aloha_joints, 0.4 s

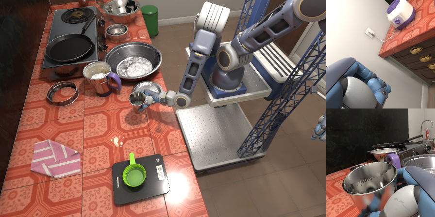R joints -64 54 -10 107 93 -66 40, 655 177 120, 85 16 -49, 30 -93 21, 55, tips 14 6 105, 18 74 105, 3 74 105, -11 73 102. L joints 105 26 -28 119 75 67 -137, 69 547 211, 18 17 -97, -69 -68 -25, 0, tips 18 -37 67, 14 -40 105, 6 -36 62, -8 -33 56. Torso joints 563. Camera 666 758 820, -14 -59 -79, -97 22 0
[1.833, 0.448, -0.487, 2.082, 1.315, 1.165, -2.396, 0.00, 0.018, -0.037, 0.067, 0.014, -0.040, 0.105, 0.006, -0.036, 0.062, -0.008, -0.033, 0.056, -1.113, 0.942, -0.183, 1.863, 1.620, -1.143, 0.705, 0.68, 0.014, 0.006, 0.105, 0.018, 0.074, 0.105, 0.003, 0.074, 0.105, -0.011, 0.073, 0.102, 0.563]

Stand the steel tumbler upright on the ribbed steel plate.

[1.832, 0.448, -0.486, 2.083, 1.315, 1.164, -2.396, 0.00, 0.018, -0.038, 0.068, 0.015, -0.041, 0.105, 0.005, -0.036, 0.063, -0.008, -0.033, 0.056, -1.079, 0.914, -0.143, 1.887, 1.876, -1.228, 0.766, 0.50, 0.016, 0.051, 0.091, 0.017, 0.048, 0.101, 0.004, 0.058, 0.103, -0.011, 0.067, 0.101, 0.563]
